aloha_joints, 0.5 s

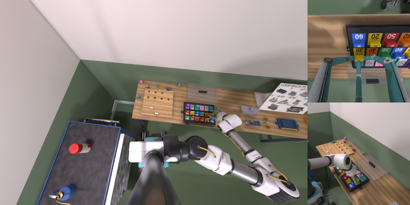R joints 85 120 -121 132 49 -39 -23, 315 -567 65, 45 -6 -89, 57 79 23, 19, tips 0 -20 199, 18 13 199, -5 3 196. Torso joints 454. Base. Camera 30 -12 1097, 36 0 -93, -1 -100 -1
[1.481, 2.088, -2.112, 2.298, 0.851, -0.679, -0.401, 0.11, 0.000, -0.020, 0.199, 0.018, 0.013, 0.199, -0.005, 0.003, 0.196, 0.454, 0.000, 0.000, 0.000]

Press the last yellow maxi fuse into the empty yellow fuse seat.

[1.491, 2.073, -2.145, 2.280, 0.825, -0.661, -0.381, 0.02, 0.000, -0.009, 0.196, 0.005, -0.001, 0.194, -0.002, 0.001, 0.194, 0.454, 0.000, 0.000, 0.000]
